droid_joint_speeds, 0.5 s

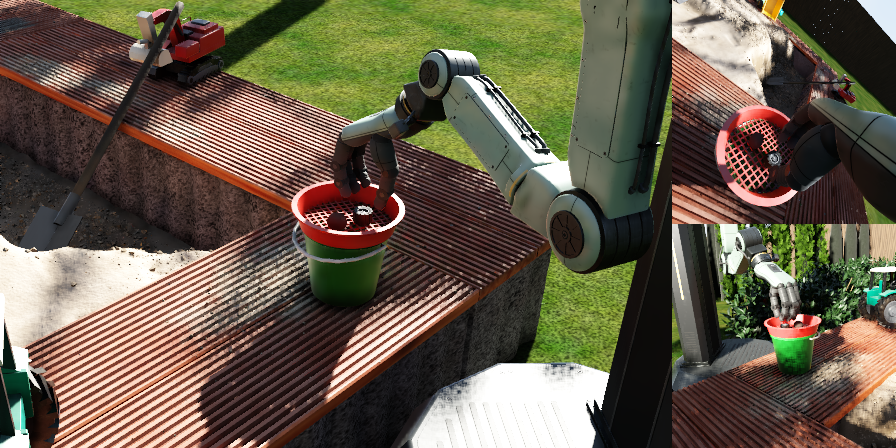R joints 67 -11 119 13 -73 -21, 298 -348 190, 0 -1 -100, 70 -71 0, 44, tips 19 24 149, 28 88 150, 5 87 150, -16 83 146. Torso joints 375. Camera 473 963 886, -9 -86 -50, -100 7 4

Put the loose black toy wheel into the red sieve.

[0.10, -0.05, 0.48, 0.04, -0.44, 0.01, 0.56, 0.000, 0.002, 0.000, 0.000, 0.000, 0.000, 0.000, 0.000, 0.000, 0.000, 0.010, 0.000, 0.000]
